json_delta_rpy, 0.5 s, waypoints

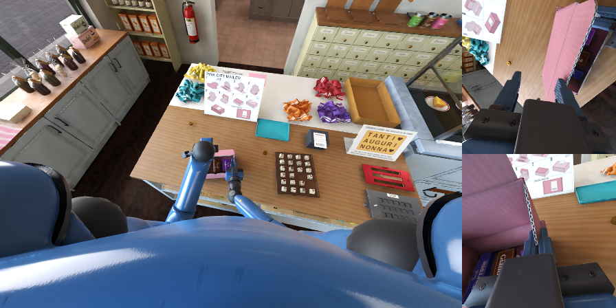R 499 17 110, 97 9 -21, 8 -100 -6, 6. L 479 136 277, 56 8 -83, -82 -11 -56, 60. Base. Camera 95 4 925, 48 3 -88, 7 -100 0

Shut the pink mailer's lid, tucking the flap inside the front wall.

{"right": {"position": {"x": 0.3, "y": 0.3, "z": -0.5}, "rotation": {"roll": 0.0, "pitch": 0.0, "yaw": -0.1}, "grip": 0.00}, "left": {"position": {"x": -20.1, "y": -2.6, "z": -41.2}, "rotation": {"roll": -0.8, "pitch": 3.3, "yaw": 0.0}}}
